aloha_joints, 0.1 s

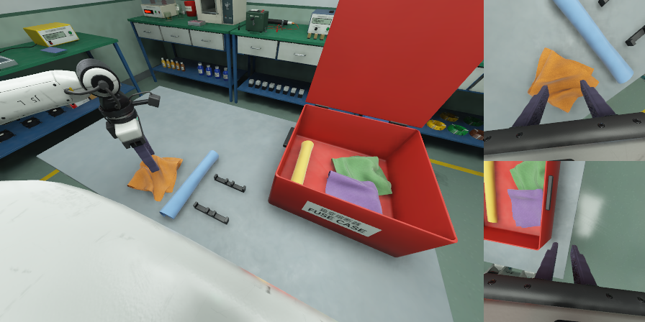R joints 129 64 -112 83 -68 103 20, 451 -406 1077, 0 13 -99, 0 -99 -13, 28. L joints 96 94 -96 119 -91 90 -11, 326 447 893, -1 0 -100, -57 -82 0, 69. Torso joints 332. Base. Head 25 50. Camera 140 33 1297, 58 27 -77, 42 -91 0
[1.670, 1.649, -1.681, 2.071, -1.583, 1.570, -0.189, 0.54, 2.253, 1.118, -1.948, 1.454, -1.180, 1.804, 0.352, 0.22, 0.332, 0.000, 0.000, 0.000, 0.437, 0.871]

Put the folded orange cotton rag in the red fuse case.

[1.651, 1.656, -1.680, 2.068, -1.590, 1.554, -0.033, 0.54, 2.253, 1.118, -1.948, 1.454, -1.180, 1.804, 0.352, 0.22, 0.332, 0.000, 0.000, 0.000, 0.437, 0.871]
